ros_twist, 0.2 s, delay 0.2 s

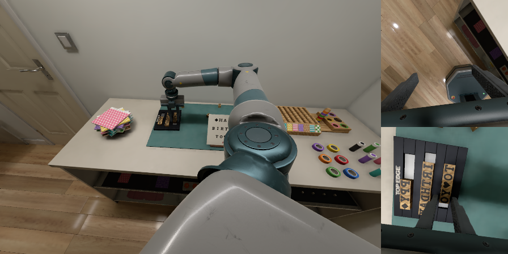R 525 -501 41, 0 0 -100, -83 -56 0, 32. L 579 218 263, 0 0 -100, 0 -100 0, 128. Base. Head -55 46. Camera 102 -68 590, 40 -57 -72, -82 -57 0

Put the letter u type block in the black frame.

right_twist: {linear: {x: -0.090, y: -0.191, z: 0.024}, angular: {x: 0.02, y: -0.10, z: -0.95}}
right_gripper: {position: 0.032}
left_twist: {linear: {x: 0.000, y: 0.000, z: 0.000}, angular: {x: 0.00, y: 0.00, z: 0.00}}
left_gripper: {position: 0.128}
cmd_vel: {linear: {x: 0.000, y: 0.000}, angular: {z: 0.00}}
head: {pan: 0.00, tilt: 0.00}
